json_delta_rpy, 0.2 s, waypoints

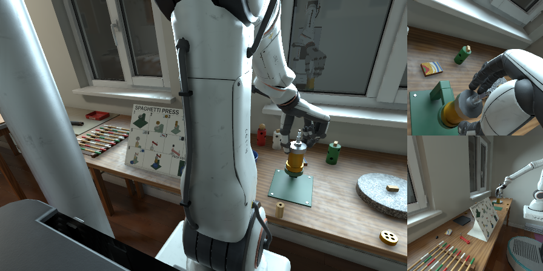R 541 -77 1005, 2 -4 -100, 77 -63 4, 66, tips 21 23 176, 33 110 178, 9 110 177, -14 57 94, -30 55 85. Base. Camera -169 -95 1397, 78 42 -46, 44 -90 -7

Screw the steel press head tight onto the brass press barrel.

{"arm": {"position": {"x": 0.0, "y": 0.0, "z": 2.0}, "rotation": {"roll": 0.2, "pitch": -1.1, "yaw": 11.5}, "grip": 0.45, "thumb": {"thumb_x": 0.0, "thumb_y": 4.0, "thumb_z": 0.0}, "index": {"index_x": 0.0, "index_y": -4.0, "index_z": 0.0}, "middle": {"middle_x": 0.0, "middle_y": -3.0, "middle_z": 0.0}, "ring": {"ring_x": -0.2, "ring_y": 0.2, "ring_z": -0.5}, "little": {"little_x": 0.4, "little_y": -0.1, "little_z": 0.0}}, "base": {"forward": 0.0, "left": 0.4, "turn_left": 0.0}}
